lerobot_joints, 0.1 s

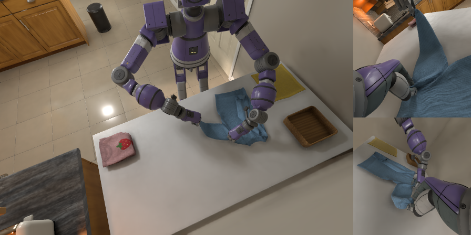R joints 82 47 -82 101 91 -44 -30, 456 -67 938, 2 9 -100, 25 96 9, 0, tips 17 41 123, 17 57 124, 7 45 63, -11 43 56. L joints 71 36 -75 63 -79 47 118, 536 150 814, 1 0 -100, -33 94 0, 0, tips 16 -38 122, 16 -56 123, 7 -44 67, -10 -40 59. Torso joints 494. Base. Camera 888 -149 1833, -47 -2 -88, 13 99 -9
{"right_j1.pos": 82.1, "right_j2.pos": 47.3, "right_j3.pos": -82.3, "right_j4.pos": 101.4, "right_j5.pos": 91.1, "right_j6.pos": -44.3, "right_j7.pos": -30.5, "right_grip.pos": 0, "right_thumb_x.pos": 17.2, "right_thumb_y.pos": 41.0, "right_thumb_z.pos": 122.7, "right_index_x.pos": 16.6, "right_index_y.pos": 56.6, "right_index_z.pos": 124.4, "right_middle_x.pos": 6.5, "right_middle_y.pos": 45.0, "right_middle_z.pos": 62.7, "right_ring_x.pos": -10.5, "right_ring_y.pos": 43.3, "right_ring_z.pos": 56.2, "left_j1.pos": 71.4, "left_j2.pos": 35.9, "left_j3.pos": -75.1, "left_j4.pos": 63.2, "left_j5.pos": -79.2, "left_j6.pos": 46.9, "left_j7.pos": 118.4, "left_grip.pos": 0, "left_thumb_x.pos": 16.0, "left_thumb_y.pos": -38.2, "left_thumb_z.pos": 122.3, "left_index_x.pos": 16.3, "left_index_y.pos": -56.3, "left_index_z.pos": 123.4, "left_middle_x.pos": 6.6, "left_middle_y.pos": -43.7, "left_middle_z.pos": 66.5, "left_ring_x.pos": -9.9, "left_ring_y.pos": -40.1, "left_ring_z.pos": 59.4, "t1.pos": 493.5, "forward.pos": 0.0, "left.pos": 0.0, "turn_left.pos": 0.0}

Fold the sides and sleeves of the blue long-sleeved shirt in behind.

{"right_j1.pos": 82.2, "right_j2.pos": 47.2, "right_j3.pos": -82.3, "right_j4.pos": 101.4, "right_j5.pos": 91.1, "right_j6.pos": -44.4, "right_j7.pos": -30.4, "right_grip.pos": 0, "right_thumb_x.pos": 19.6, "right_thumb_y.pos": 72.1, "right_thumb_z.pos": 105.6, "right_index_x.pos": 22.5, "right_index_y.pos": 24.9, "right_index_z.pos": 106.0, "right_middle_x.pos": 6.4, "right_middle_y.pos": 44.8, "right_middle_z.pos": 63.4, "right_ring_x.pos": -10.8, "right_ring_y.pos": 42.6, "right_ring_z.pos": 56.2, "left_j1.pos": 71.3, "left_j2.pos": 35.9, "left_j3.pos": -75.2, "left_j4.pos": 63.1, "left_j5.pos": -79.2, "left_j6.pos": 46.8, "left_j7.pos": 118.3, "left_grip.pos": 10, "left_thumb_x.pos": 14.9, "left_thumb_y.pos": -29.1, "left_thumb_z.pos": 124.4, "left_index_x.pos": 15.3, "left_index_y.pos": -64.4, "left_index_z.pos": 125.5, "left_middle_x.pos": 6.5, "left_middle_y.pos": -44.2, "left_middle_z.pos": 70.3, "left_ring_x.pos": -9.9, "left_ring_y.pos": -39.6, "left_ring_z.pos": 65.6, "t1.pos": 493.2, "forward.pos": 0.1, "left.pos": 0.0, "turn_left.pos": 0.0}
